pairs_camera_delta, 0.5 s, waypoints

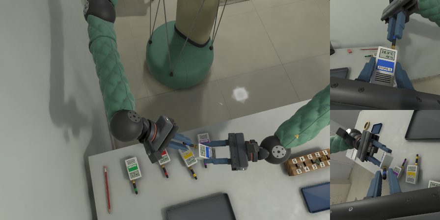R 63 106 713, 80 31 52, -51 81 30, 16. L 138 141 747, -98 8 19, 2 -87 49, 44. Camera 923, 0 -32 -95

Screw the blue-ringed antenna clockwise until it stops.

R: position x=+0 y=+0 z=+0 rotation rx=-28.1 ry=-11.1 rz=-18.0 | L: position x=+0 y=+0 z=+0 rotation rx=+0.0 ry=-0.1 rz=+0.1 grip=-10
